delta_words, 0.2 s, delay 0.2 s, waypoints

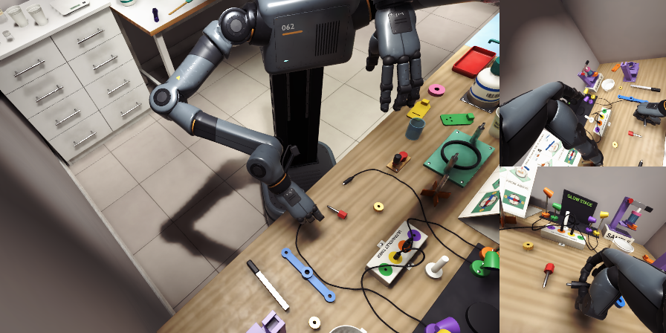R 77 852 451, 28 96 10, 51 -6 -86, 1, tips 17 32 107, 25 54 108, 6 45 63, -14 43 56. L 206 450 514, 0 100 0, -12 0 99, 96, tips 17 13 122, 29 -106 123, 6 -107 125, -18 -107 121. Base. Camera 911, -9 80 59, 99 12 0

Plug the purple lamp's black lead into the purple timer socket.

R right 76 up 13 near 38 tipnear 20 ccw 8 tipleft 3 close 1t502507497i500494496m500500500r500499501 L right 0 B500500500
